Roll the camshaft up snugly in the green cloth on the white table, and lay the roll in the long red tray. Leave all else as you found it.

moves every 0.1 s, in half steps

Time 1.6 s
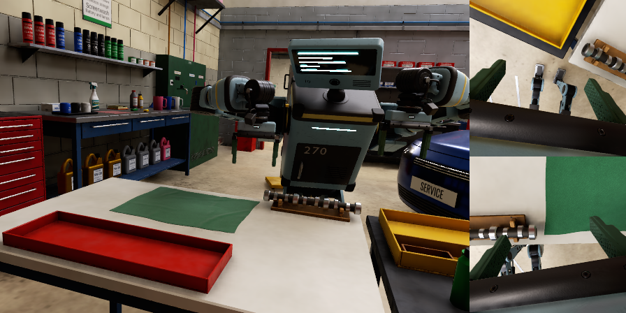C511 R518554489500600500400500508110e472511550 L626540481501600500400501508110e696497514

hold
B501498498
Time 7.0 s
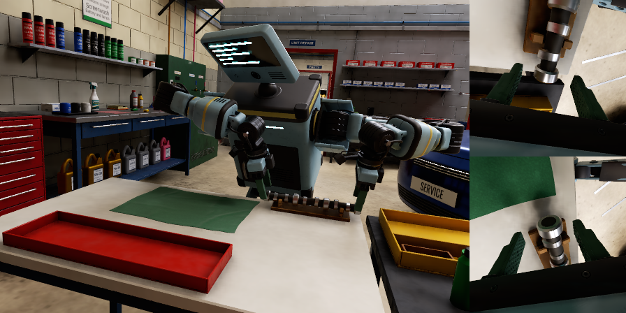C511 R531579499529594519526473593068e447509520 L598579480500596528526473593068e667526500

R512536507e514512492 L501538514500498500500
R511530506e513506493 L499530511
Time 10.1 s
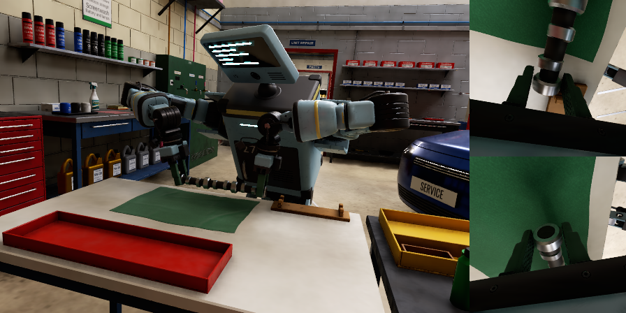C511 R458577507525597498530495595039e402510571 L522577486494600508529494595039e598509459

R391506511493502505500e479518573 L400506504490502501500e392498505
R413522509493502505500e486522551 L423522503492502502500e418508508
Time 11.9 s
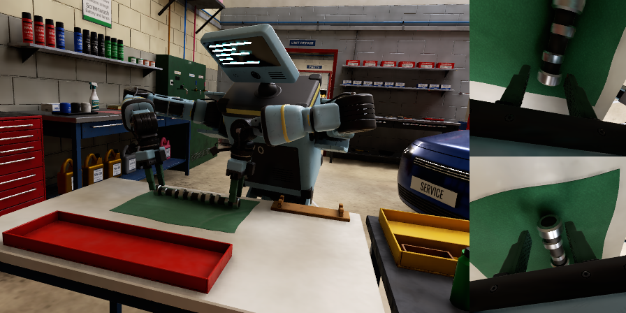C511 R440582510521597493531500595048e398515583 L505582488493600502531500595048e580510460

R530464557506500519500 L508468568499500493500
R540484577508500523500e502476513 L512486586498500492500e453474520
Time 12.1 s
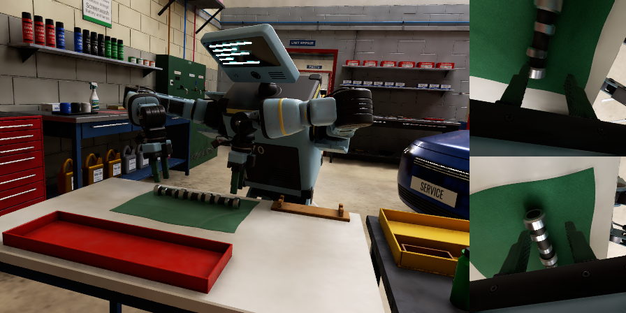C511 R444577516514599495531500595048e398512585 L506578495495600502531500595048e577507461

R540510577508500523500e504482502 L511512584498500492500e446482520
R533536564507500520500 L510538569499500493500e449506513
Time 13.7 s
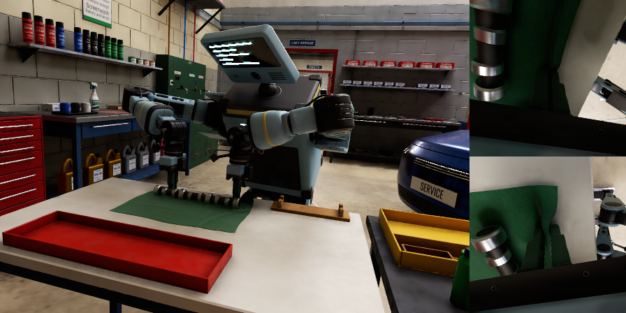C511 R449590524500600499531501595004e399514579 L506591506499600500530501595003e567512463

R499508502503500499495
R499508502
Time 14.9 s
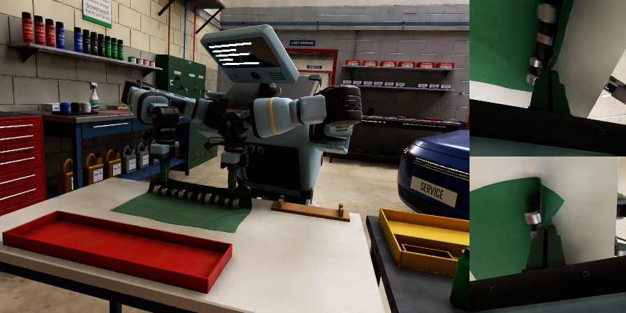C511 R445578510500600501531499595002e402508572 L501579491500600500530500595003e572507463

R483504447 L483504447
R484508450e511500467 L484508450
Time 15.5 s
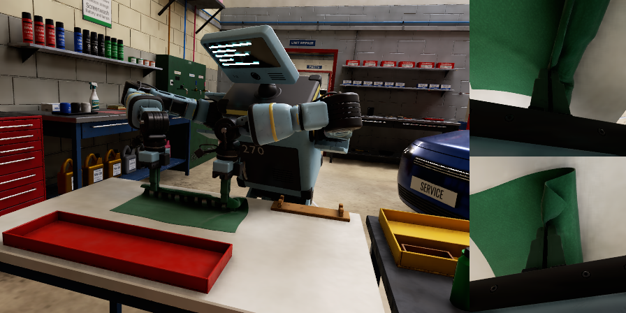C511 R440582496500600500531499595002e405510562 L497583477500600500530500595003e571511462

R497518489 L496518486
hold
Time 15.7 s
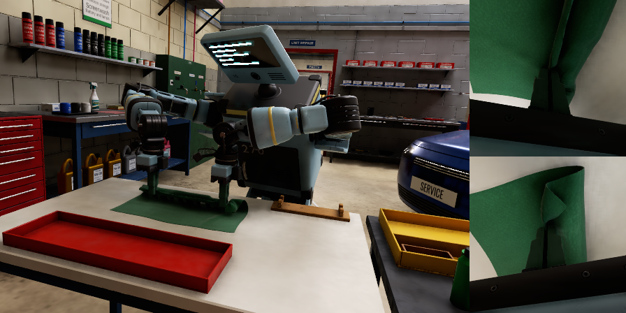C511 R440584494500600500531500595002e406510561 L496585476500600500530500595003e571513462

hold
hold
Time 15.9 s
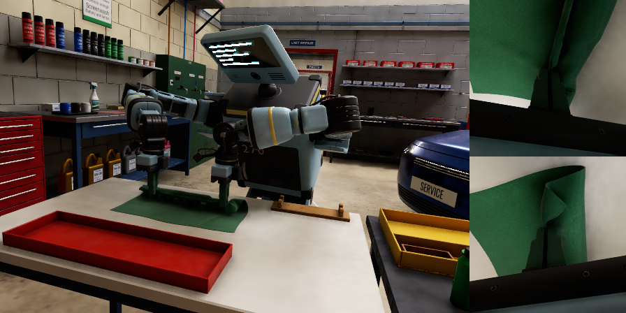C511 R440584494500600500531500595002e406510561 L496585476500600500530500595003e571513462

R499506502500500500500
hold
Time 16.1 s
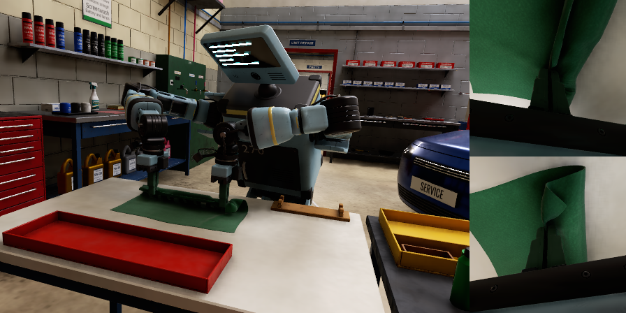C511 R440584494500600500531500595002e406510561 L496585476500600500530500595003e571513462

R497506496500500500518 L498500492500500500518
R494504485 L494500481
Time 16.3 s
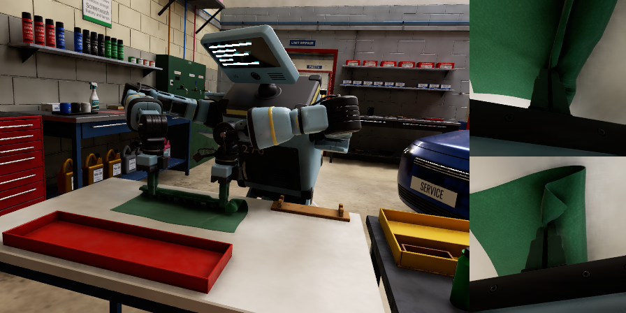C511 R439584494500600500531500595010e406510560 L496585475500600500530500595006e571513462

R491496479 L493492476
R487480482 L497476476
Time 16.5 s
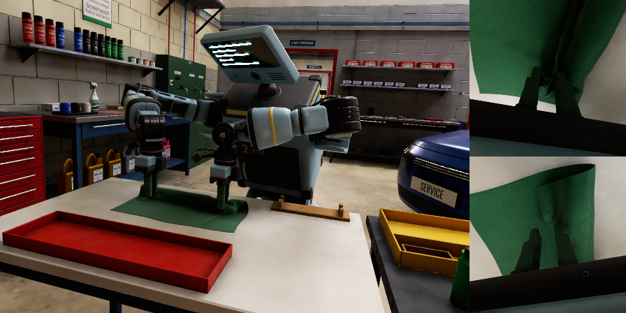C511 R438584492500600500531500595020e406511559 L495585472500600500530500595021e571513462

R490464497503500499500 L508464490503500499500
R496460523511500497500 L518462517511500497500
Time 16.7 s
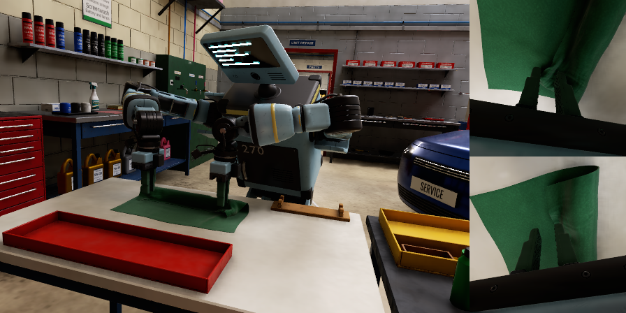C511 R437580491500600501531499595020e407510559 L496581471500600501530499595021e572512462

R504474559520500493500e493486521 L529474548520502493500e519490499
R510494590528500490500e487494532 L540496572528502490500e518504496
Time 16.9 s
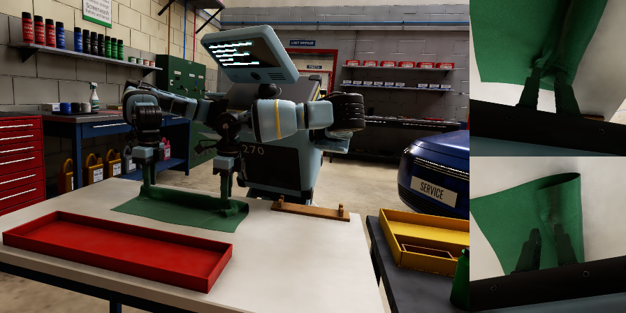C511 R438577496503600508530491595020e406508561 L499578476503600508531491595021e574511461

R510516581527500492500 L536516563525500491500
R504528534 L516528525
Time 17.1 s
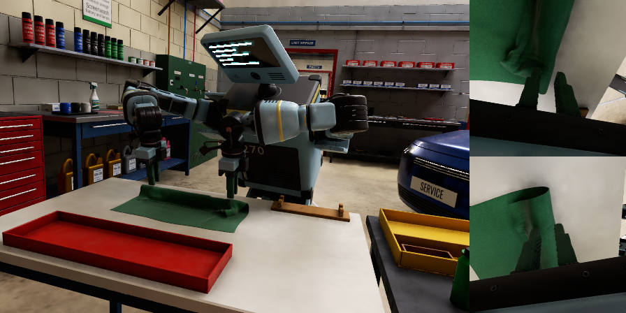C511 R439578506506598518530481594020e405509564 L503579483506598518530481593021e576513461

R491528479 L493526476
R478520436 L478520436
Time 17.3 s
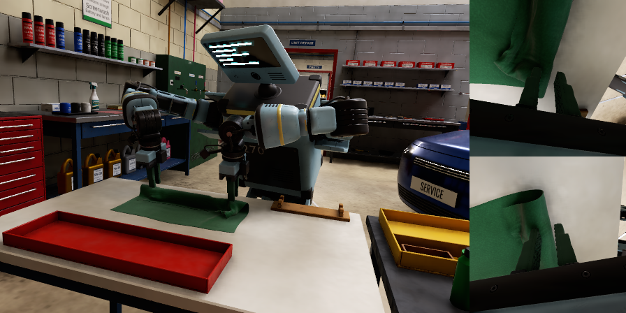C511 R438580504506598519530480593020e405510563 L503581481506598519530480593020e576514460

R473524417 L473520417
R472522414e535514432 L472518414e477516505
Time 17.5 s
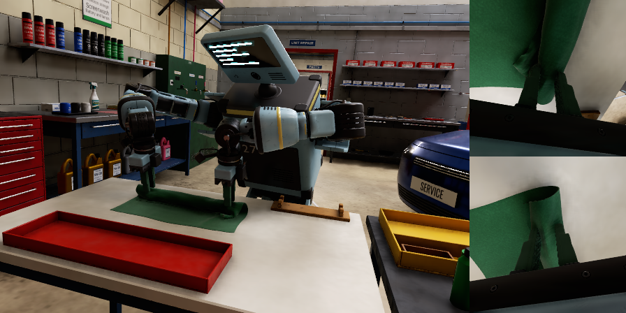C511 R435581496507598520530479593021e408511556 L500582473506598520530479593021e573517461

R478512431500500500497 L478512431500500500497e477510505
R486502458 L487500457500500500496e486502504
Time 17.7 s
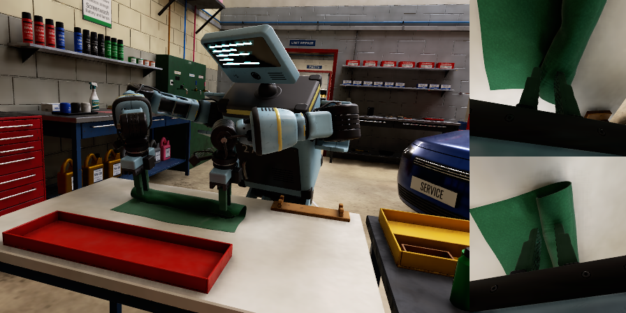C511 R433582488507598521530478593018e411512550 L498583465507598520530478593018e571518461

R497486494 L498482492
R507468524 L507466524497500501503
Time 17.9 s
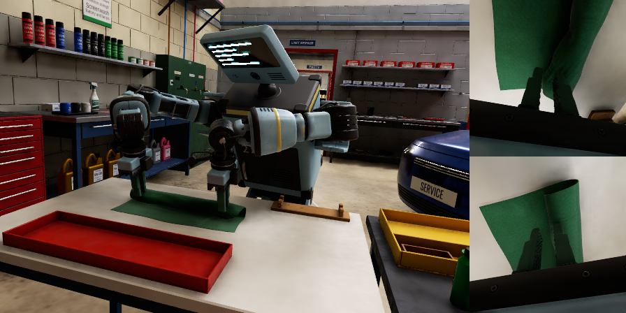C511 R432581487507598521530478593018e412512549 L497581463507598521530478593017e570517461

R514472544 L514472544
R516490550 L517492553
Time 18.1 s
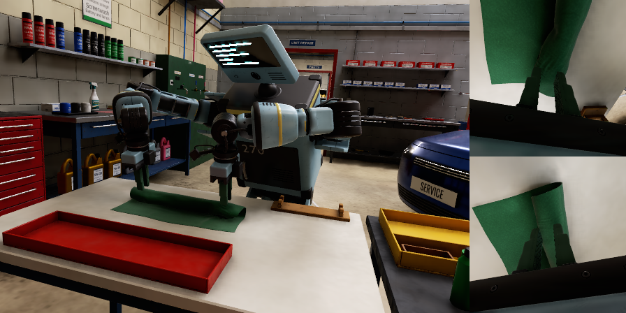C511 R434577492507598520530479593018e410510553 L499578468506598520530479593020e572515461

R510512535500500500503 L512514536
R502526508 L502526508
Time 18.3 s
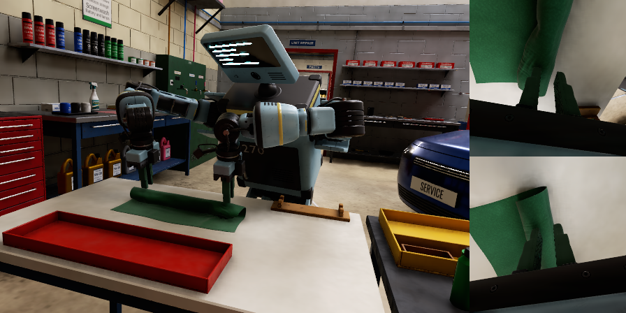C511 R435578496506598519530480593020e408510557 L500579473506598520530479593020e574515461

R492528473 L490528472e490514501
R480520437 L479520438e477512505
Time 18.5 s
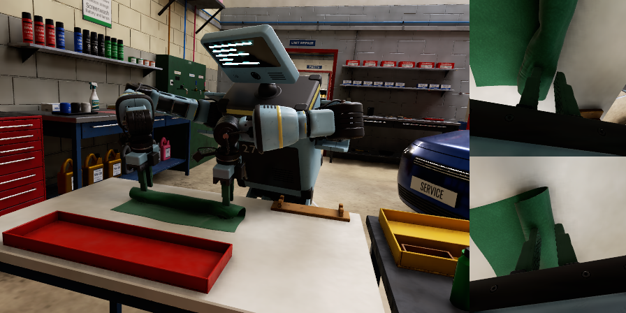C511 R435580493506598519530480593020e409511555 L499581470506598519530480593020e573516461

R473524419 L473520417e466518509
R473518412 L472518409e458524511
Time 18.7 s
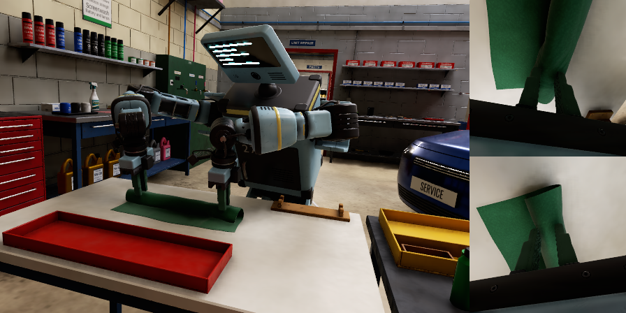C511 R432581485507598520530479593021e413513548 L497582462506598520530479593020e569518462

R477514430 L478514428e466520511
R487500461 L486498458e477504508
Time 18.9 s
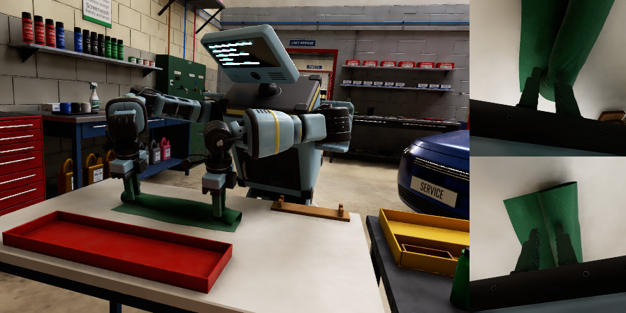C511 R429582477507598520530478593021e417515541 L494583454507598521530478593020e565520463

R498480495499500502500 L498480492e501486503
R507464524 L507464524
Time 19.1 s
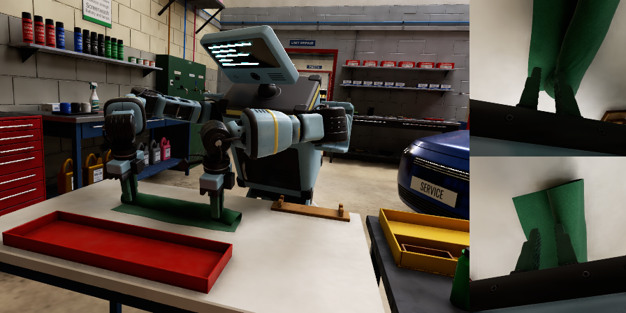C511 R429581476507598521530478593021e418515540 L494582453507598521530478593020e564519463

R521468546e474468543 L521468548
R537484557e472472546 L539482558
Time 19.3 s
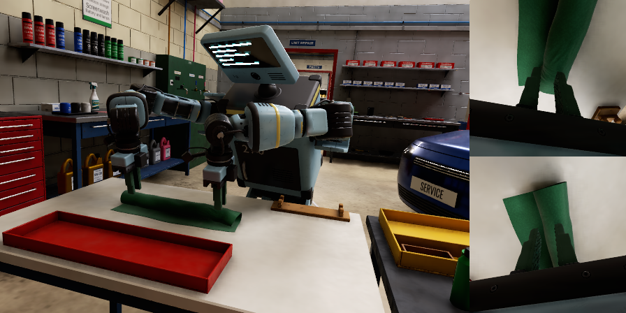C511 R431577481506598520530479593021e415511545 L496578458507598520530479593020e568516462

R549494561e475482541 L549492561
R551496562e478484540 L551496562
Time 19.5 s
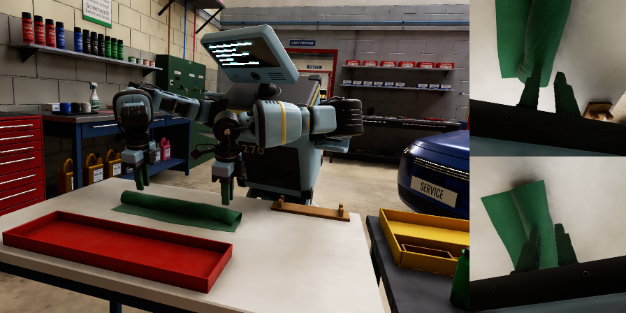C511 R436576487506598520530479593021e412509549 L501577464506598519530479593020e575514461

R551496562 L550496564
R551494562 L550494564
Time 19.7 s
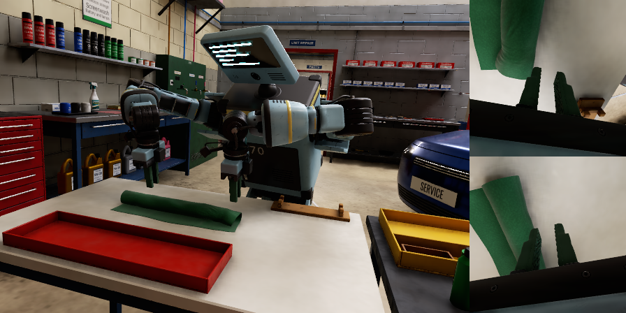C511 R441576494506598520530480593021e410507554 L506577471506598519530480593020e580513460

R538494548 L539494549
R519498524 L522498523
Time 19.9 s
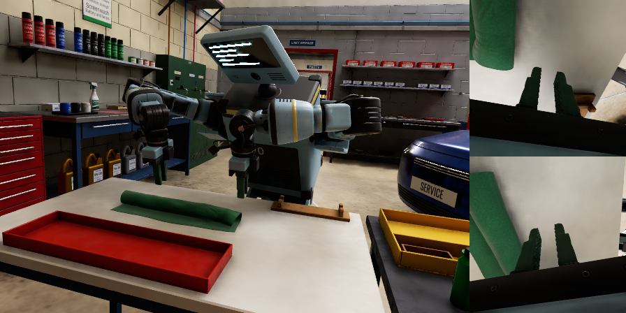C511 R446575500506598520530480593021e409507556 L511576477506598519530480593020e584512459

hold
L498502499
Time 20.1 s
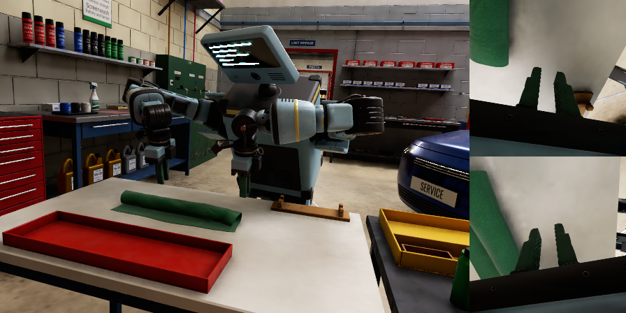C511 R447575501506598520530479593021e409507557 L512576477506598520530479593020e585512459

hold
hold
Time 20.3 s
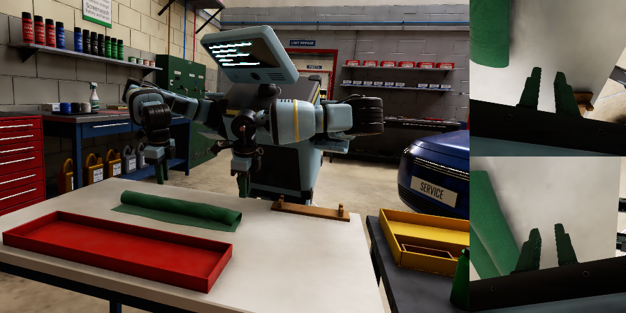C511 R446575500506598520530479593021e409507557 L511576477506598520530479593020e585512459

B501500500
B509498500
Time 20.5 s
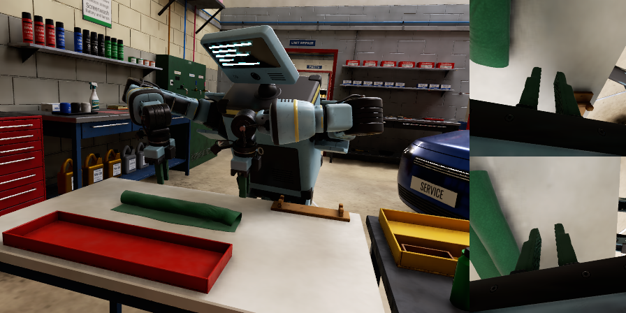C511 R446575500506598520530479593021e409507557 L511576477506598520530479593020e585512459

B523495500
B538491500
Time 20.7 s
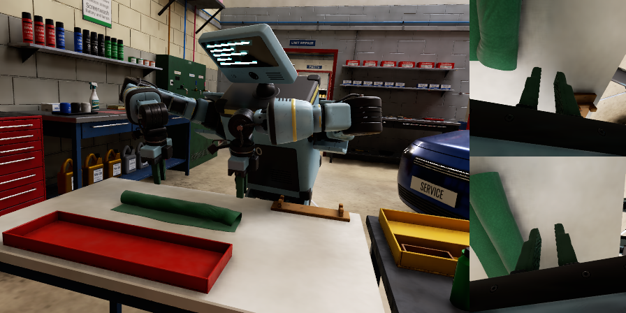C511 R443574496506598519530480593021e406507553 L508576473506598519530480593020e582512456

B547489500
B547489500
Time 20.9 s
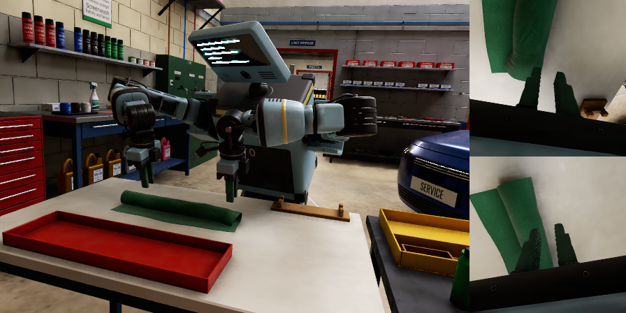C511 R436575487506598520530479593021e400507545 L500576464507598520530479593020e576512448

B539491500
B523494501
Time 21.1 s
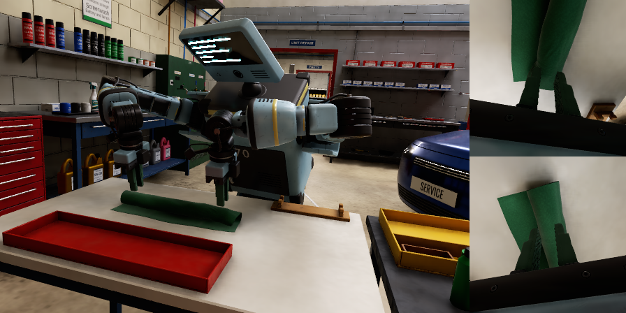C511 R430576480506598520530479593021e394507538 L495576457507598520530479593020e570512440

hold
hold
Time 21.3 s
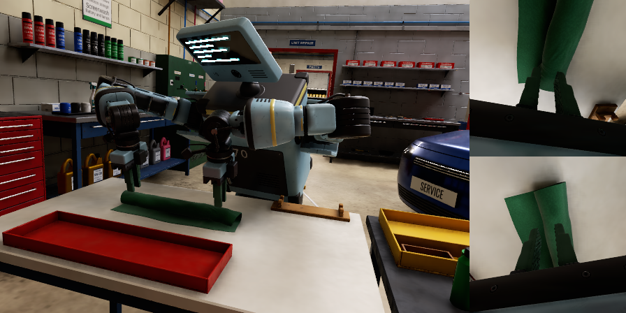C511 R430575479506598520530479593021e392507536 L495576456507598520530479593020e569512438

hold
hold
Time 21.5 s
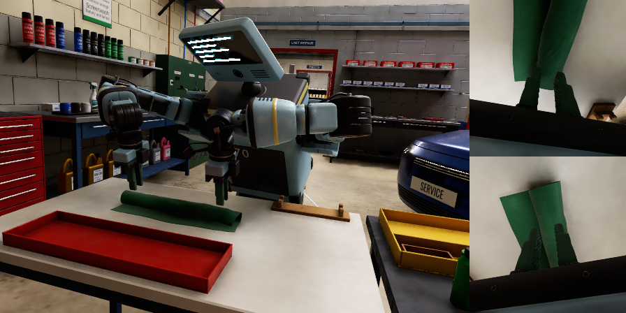C511 R431575480506598520530479593021e393507536 L496576458506598520530479593020e569512439

hold
hold
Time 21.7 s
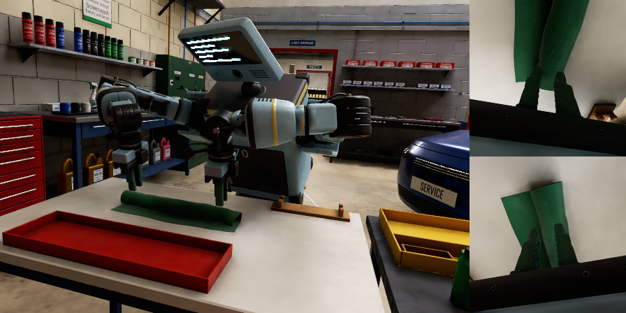C511 R430575480506598520530479593021e393507536 L495576457507598520530479593020e569512439

hold
hold
hold
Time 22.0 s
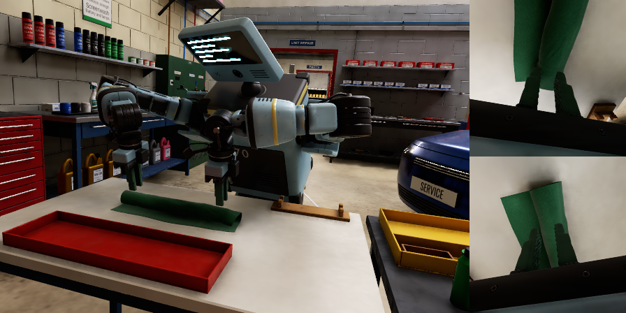C511 R431575480506598520530479593021e393507536 L495576457506598520530479593020e569512439

R510510535 L510510535
R520520563 L520520563
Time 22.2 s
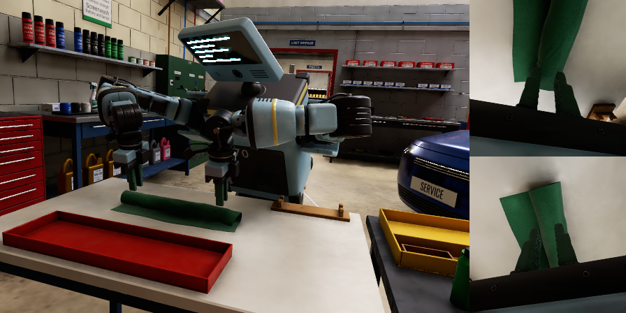C511 R431576483506598520530479593021e392507538 L496577460506598520530479593020e569513439

R514528544 L514526544
R501530503 L501528503
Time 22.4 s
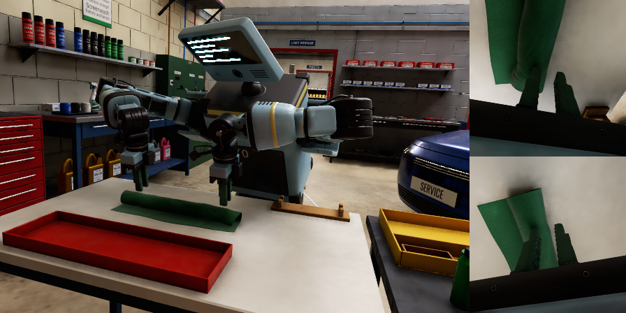C511 R433579489506598519530480593021e390508541 L498579466506598519530480593020e570514439

R490524467 L490524467
R483520452 L484518450e491510500
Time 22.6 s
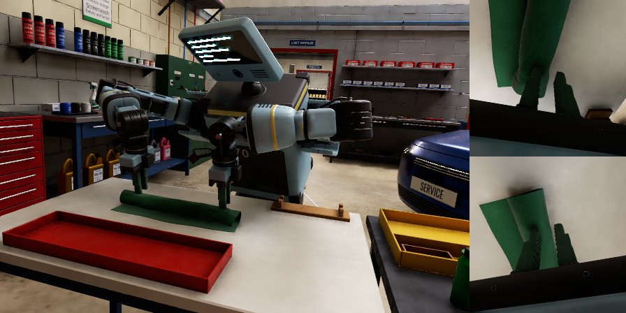C511 R432580486506598519530480593020e390509539 L497581463506598519530480593020e569515438

R480522446 L483520443e488508500
R480520441500500500500 L481520439500500500500
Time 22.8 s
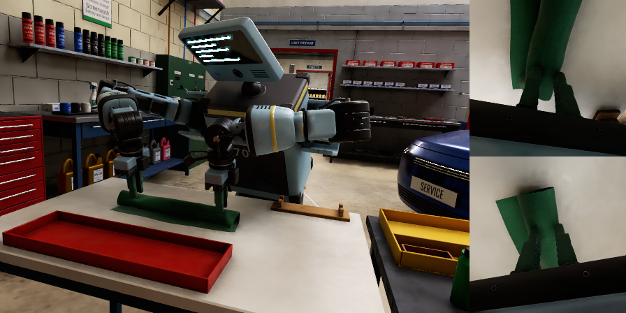C511 R430581480506598519530480593021e392510535 L495582457506598520530479593020e568515439

R475516425489500503500e520506463 L476516423489500503500
R472518414480500507497e518502471 L473516412478500506500
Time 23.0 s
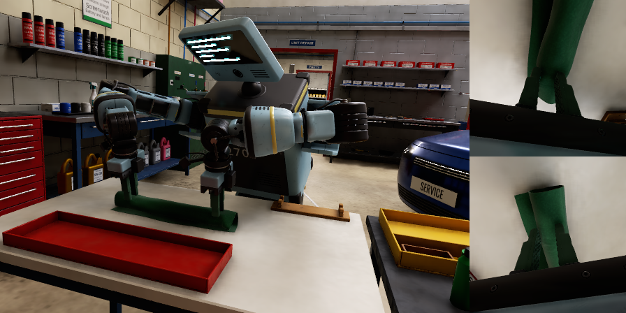C511 R428581472505598516530483594021e394510531 L493582450505598517530482594020e567516439

R478508436475500509500 L479508434473500508500
R489492471475500509500 L491492470476500507500
